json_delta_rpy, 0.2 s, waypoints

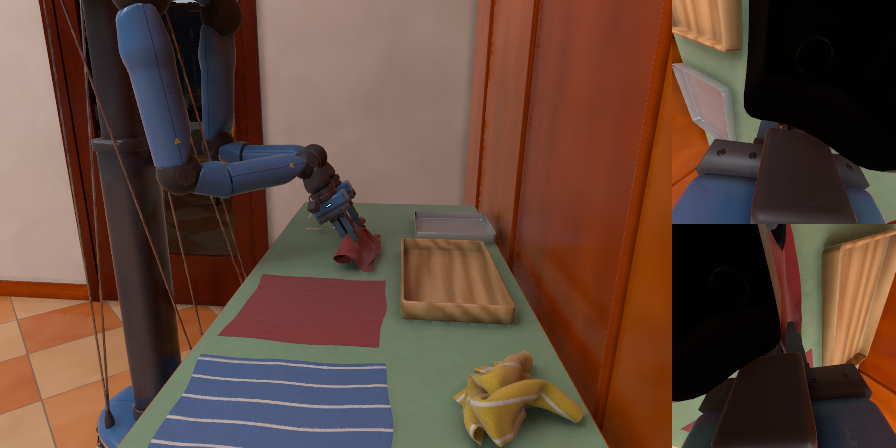R 463 22 62, 52 0 -86, 86 -1 52, 11. L 458 141 60, 51 1 -86, -86 -1 -51, 18. Base. Camera 597 -1183 468, -14 95 -29, 99 14 -1

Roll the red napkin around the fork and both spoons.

{"right": {"position": {"x": 2.2, "y": -0.5, "z": 3.7}, "rotation": {"roll": -0.2, "pitch": -8.5, "yaw": 1.0}, "grip": 0.09}, "left": {"position": {"x": 4.3, "y": -0.3, "z": 5.6}, "rotation": {"roll": -0.1, "pitch": -9.6, "yaw": 0.0}, "grip": 0.14}, "base": {"forward": -0.1, "left": 0.0, "turn_left": 0.0}}
